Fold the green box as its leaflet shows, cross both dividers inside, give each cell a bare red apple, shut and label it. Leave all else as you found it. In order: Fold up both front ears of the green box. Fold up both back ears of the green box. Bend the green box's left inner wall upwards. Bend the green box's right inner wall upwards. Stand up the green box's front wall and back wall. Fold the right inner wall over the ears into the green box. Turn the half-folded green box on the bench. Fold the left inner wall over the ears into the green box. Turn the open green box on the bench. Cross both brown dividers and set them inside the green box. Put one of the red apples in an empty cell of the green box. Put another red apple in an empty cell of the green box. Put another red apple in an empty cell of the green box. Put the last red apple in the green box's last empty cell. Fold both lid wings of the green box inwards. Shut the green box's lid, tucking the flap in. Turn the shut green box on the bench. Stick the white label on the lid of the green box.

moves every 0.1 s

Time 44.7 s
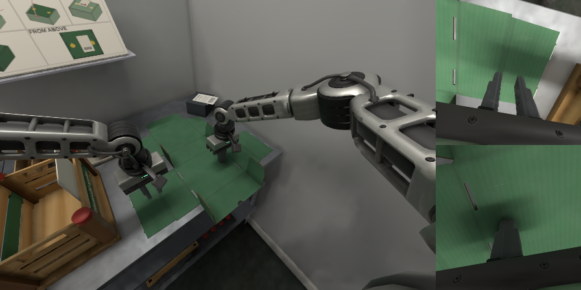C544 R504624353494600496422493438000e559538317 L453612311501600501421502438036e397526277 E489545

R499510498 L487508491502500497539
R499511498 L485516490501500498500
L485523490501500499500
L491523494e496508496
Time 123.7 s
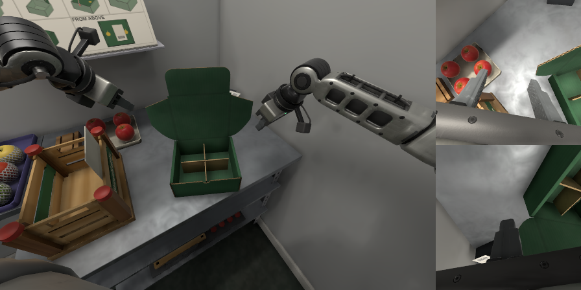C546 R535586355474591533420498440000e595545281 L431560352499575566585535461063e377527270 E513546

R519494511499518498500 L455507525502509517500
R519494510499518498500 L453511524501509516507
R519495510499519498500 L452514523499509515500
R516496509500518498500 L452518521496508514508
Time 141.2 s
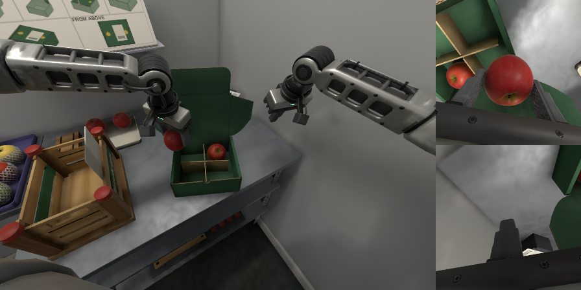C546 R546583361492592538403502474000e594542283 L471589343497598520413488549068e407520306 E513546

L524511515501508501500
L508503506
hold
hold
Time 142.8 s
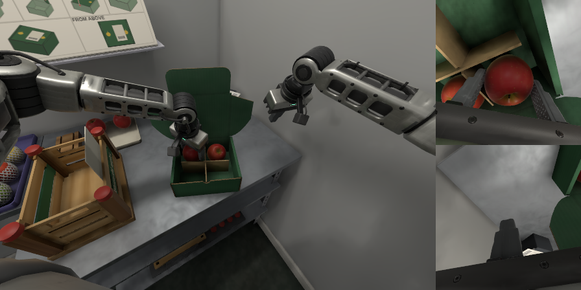C546 R546583361492592538403502474000e594542283 L478611347498598521417487554068e417530312 E513546

L494507499
L498509500
L500509500
L500507500
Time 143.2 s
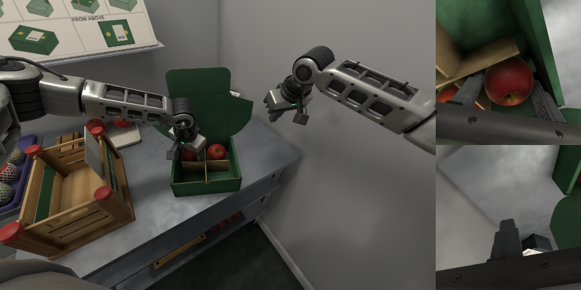C546 R546583361492592538403502474000e594542283 L477614347498598521417487554068e416532312 E513546

L500504500
L500501500
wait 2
L500501500500501500510
L500501500500501500505
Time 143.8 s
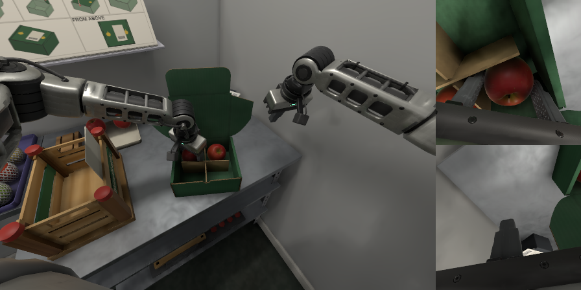C546 R546583361492592538403502474000e594542283 L477615347498598521417486555073e417532312 E513546

hold
hold
L500495500
L500487500
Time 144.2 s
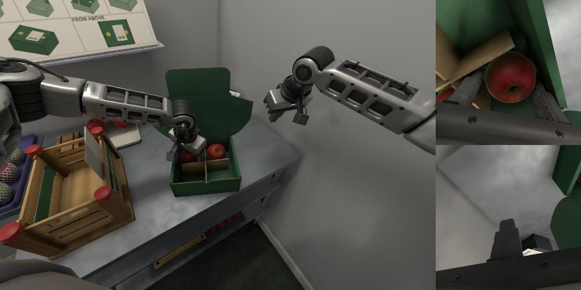C546 R546583361492592538403502474000e594542283 L477614347498598521418486555073e416532312 E513546

Re500501500 L501474499e497484499
L501460497
L492457493501496500500
L476465489503490500500
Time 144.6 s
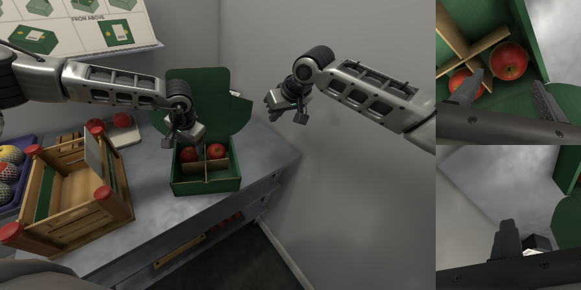C546 R546583361491592538403502474000e594542283 L477602346498598522417486555073e413524310 E513546

L461475489504485500500
L453481493505484500500
L450484498505484501503
L448486501505485502500
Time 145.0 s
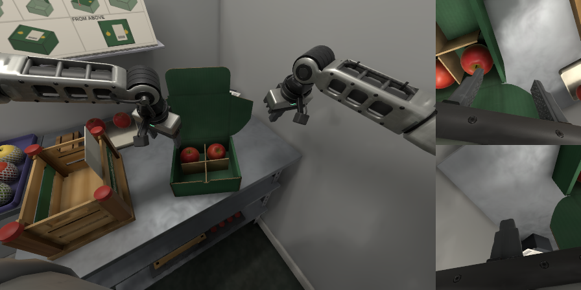C546 R546583361491592538403502474000e594542283 L458590343492596528407483532076e398522299 E513546

L448486506506485502500
L449487510507485503500
L450488516508485504504e484499479
L452489522509485505500
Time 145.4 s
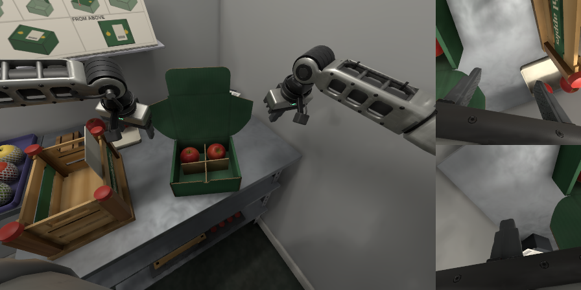C546 R546583361491592538403502474000e594542283 L436584347482592535403477509080e387523288 E513546

L455492529510486506500
L459497535510486506500
L465502539510486505504
L470507543510486504500
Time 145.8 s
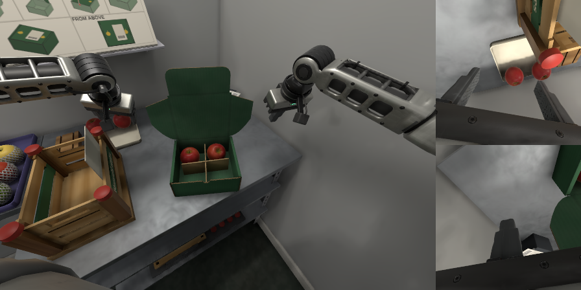C546 R546583361492592538403502474000e594542283 L418583361467584542406470484084e387523287 E513546

L475512545510486503500
L479516544509485501500
L482520542509485498500
L484523539509485496500
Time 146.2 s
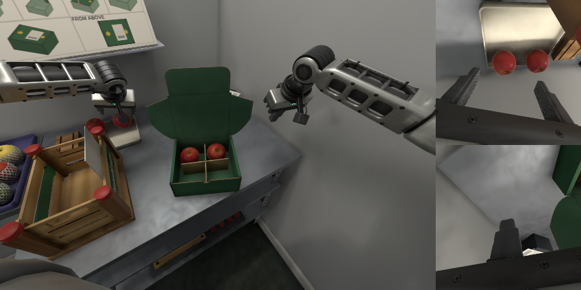C546 R546583361492592538403502474000e594542283 L408589380456578544412473460084e395526297 E513546

L485525534508485495500
L486526529507485494500
L486527524507485493500
L486528520507485492500
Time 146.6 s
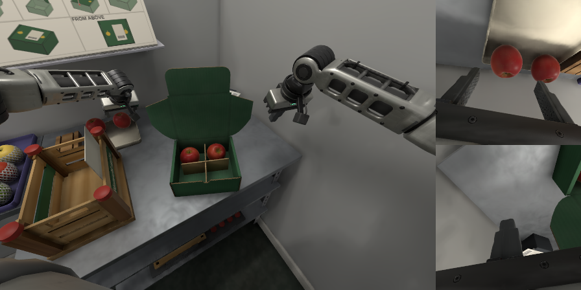C546 R546583361492592538403502474000e594542283 L400600392452578541423485439084e405532305 E513546

L489522514506489494500
L496511507503495497500
L501503502
hold
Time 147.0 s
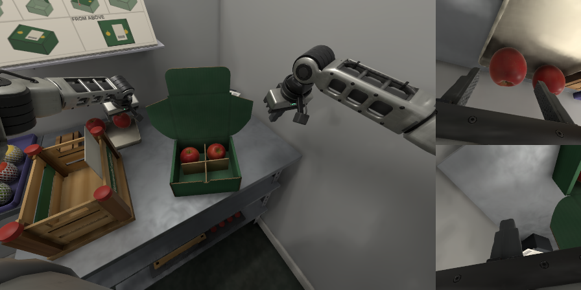C546 R546583361492592538403502474000e594542283 L397605396452578540429492430084e409537308 E513546

hold
hold
L495509504
L490517509
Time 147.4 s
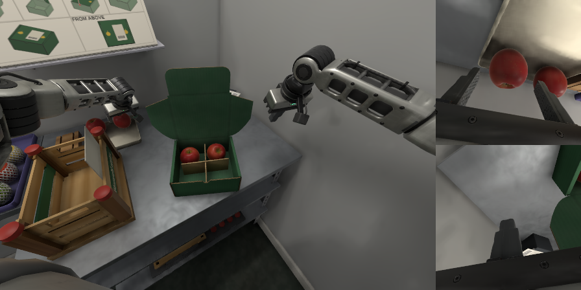C546 R546583361491592538403502474000e594542283 L396608397452578540429492430084e410538309 E513546

L489521511
L490519510
L493512506
hold
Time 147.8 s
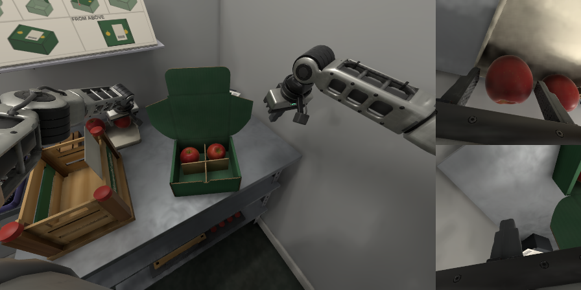C546 R546583361492592538403502474000e594542283 L392615401452578540429492430084e419545311 E513546

hold
L500499500500500500496
hold
L500500500500500500496
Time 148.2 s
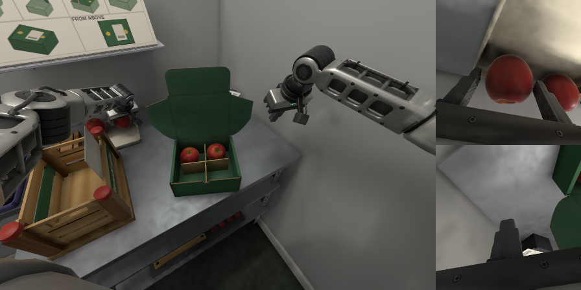C546 R546583361492592538403502474000e594542283 L392614401452578540429492430076e419545311 E513546

hold
L500500499500500500496
hold
L500500500500500500496
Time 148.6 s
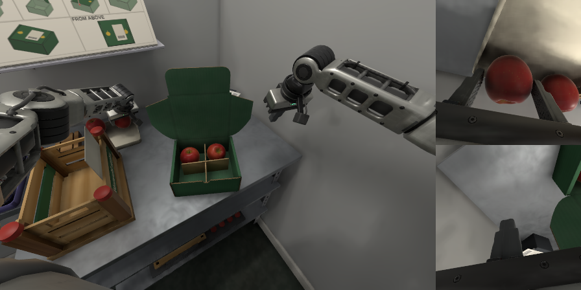C546 R546583361492592538403502474000e594542283 L392614400452578540429492430070e418545311 E513546

hold
L500500500500500500496
hold
L500500500500500500496
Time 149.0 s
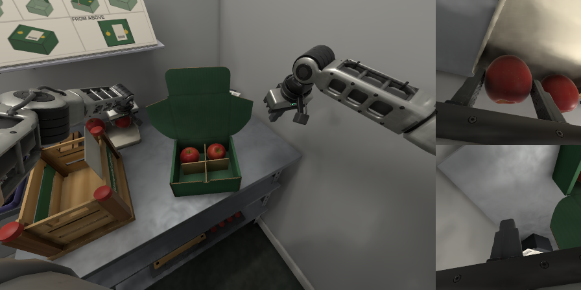C546 R546583361492592538403502474000e594542283 L392614400452578540429492430069e418545311 E513546

hold
L500500500500500500505
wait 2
L501494499
L502488497501499499500
L503482493506495497500
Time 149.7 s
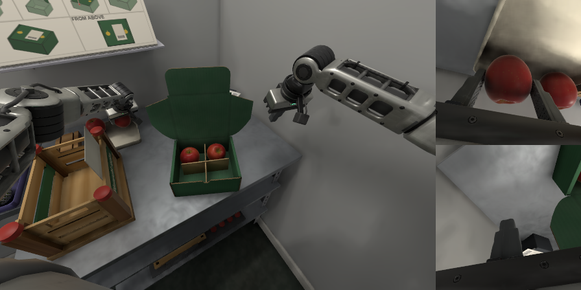C546 R546583361492592538403502474000e594542283 L393612400453578540429493430069e416543310 E513546

L504480489511492495500
L504477486513490492500
L504475483513489491500
L504470479512489490500
